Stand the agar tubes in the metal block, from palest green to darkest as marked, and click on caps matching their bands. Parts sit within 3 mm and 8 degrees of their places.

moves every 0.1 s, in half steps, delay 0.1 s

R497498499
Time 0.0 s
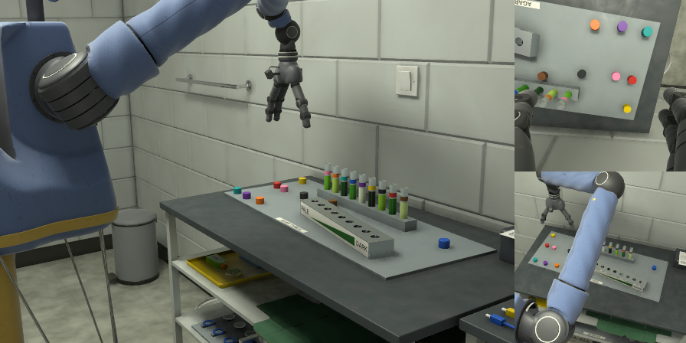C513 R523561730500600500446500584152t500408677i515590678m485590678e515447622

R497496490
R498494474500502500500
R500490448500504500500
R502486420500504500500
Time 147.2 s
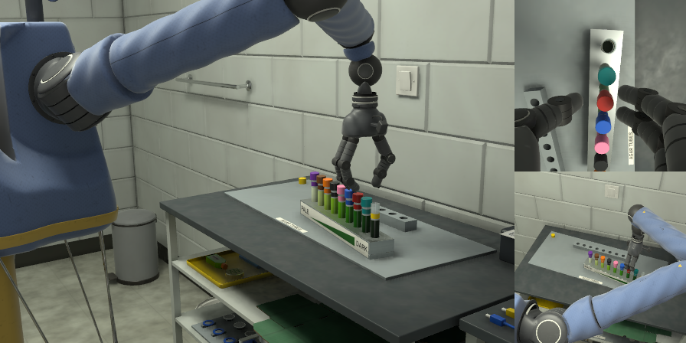C513 R562582614500600500405500468042t500467676i515531678m485532678e523474513

R480492609500504500500
R478496610500506500500
R478498610502506499500e525486597
R479498612502504499500t500500501e521486597
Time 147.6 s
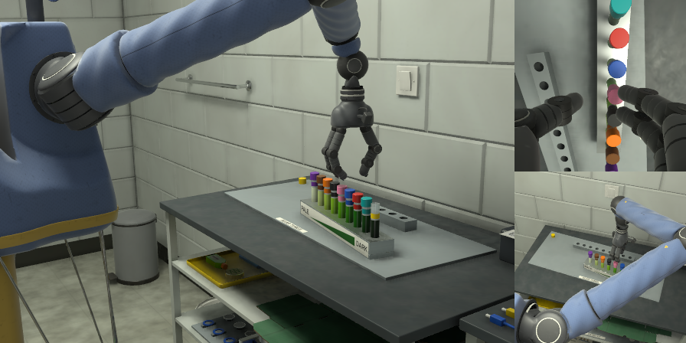C513 R558581638500600499404500472042t500467676i515531678m485532678e529468534

R480496609502504499500e519494594
R478496610502506499500e516498597
R479496608502506499500e513500599
R479498612502506499500e510502603
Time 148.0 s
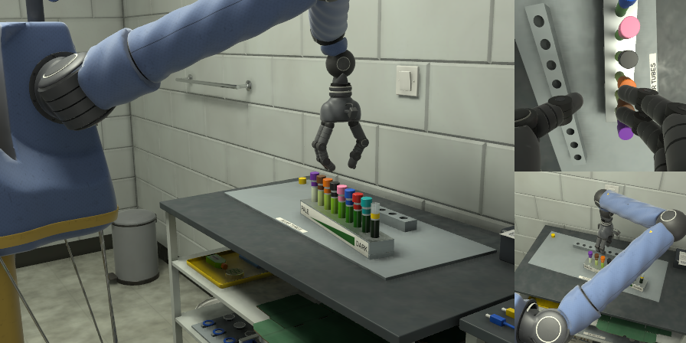C513 R554581663500600499403500476042t500467677i515531678m485532678e533465557

R479500612e507506602
R480504609502504499500e504510599
R480510609503506501500e501514603
R480518609502506499500
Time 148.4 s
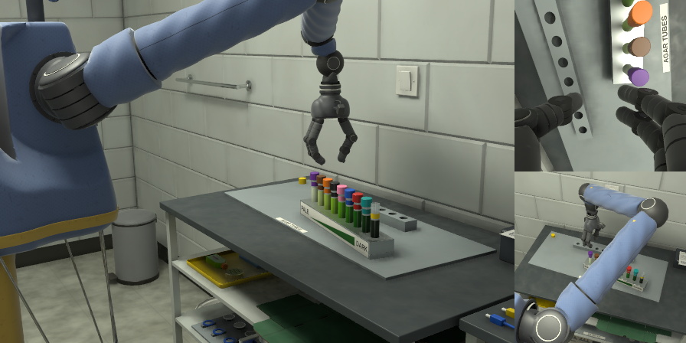C513 R550582687500600500402500479042t500467677i515531678m485532678e534465580

R480524605502504499500
R479526608502504499500
R480528607502506499500
R480530605501506497500e482530606
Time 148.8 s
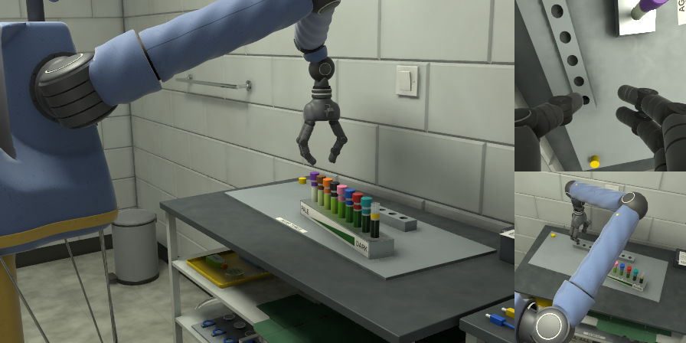C513 R546588711499600500401499483042t500467677i515531678m485532678e533469604

R480528605501506497500e477530604
R479528608502504499500e474536603
R480528607502504499500
R481528604501506497500
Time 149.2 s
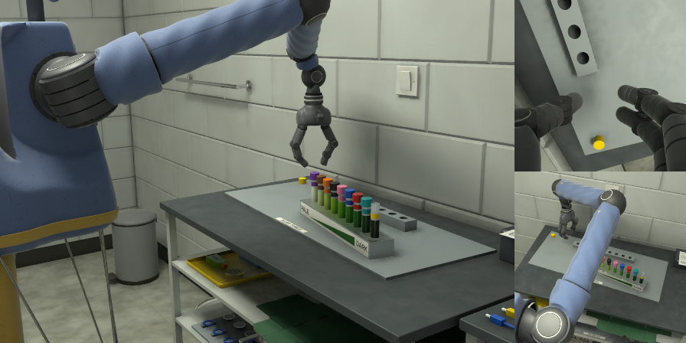C513 R542595734499600499401499487042t500467677i515531678m485532678e528475627

R480528605501506497500
R480528605504504498500
R481530599504504498500
R485530584501506497500
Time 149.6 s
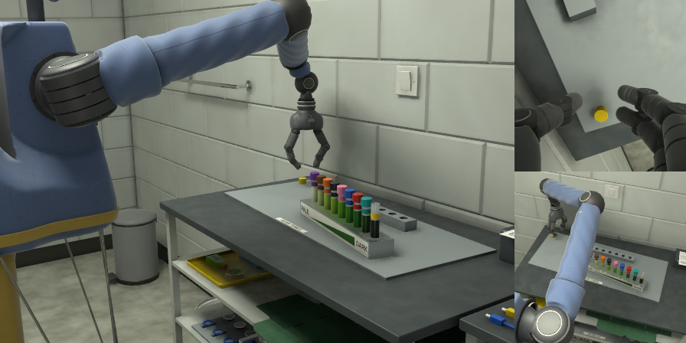C513 R538602757499600500400499491042t500467677i515531678m485532678e518485650

R489528557e458538567
R494522532503502496500
R497510513
hold
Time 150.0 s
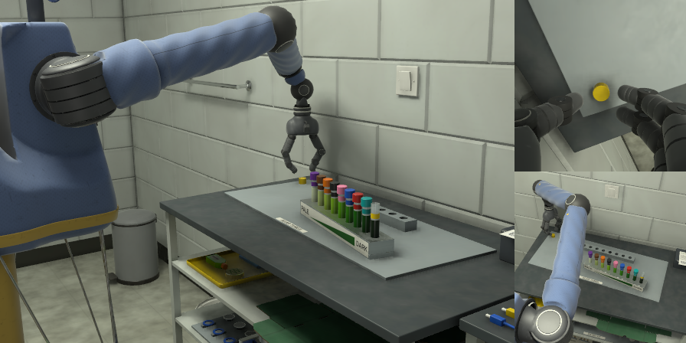C513 R536608769500600500400500494042t500467677i515531678m485532678e510492664

R499498498
R497498499500500500500
hold
hold
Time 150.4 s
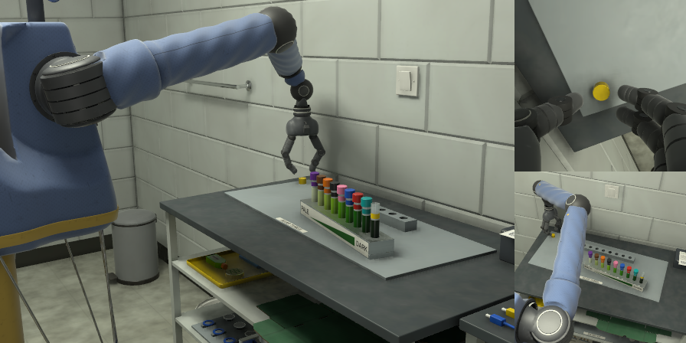C513 R536608769500600500400500494042t500467677i515531678m485532678e510492664

hold
hold
R499498498
hold
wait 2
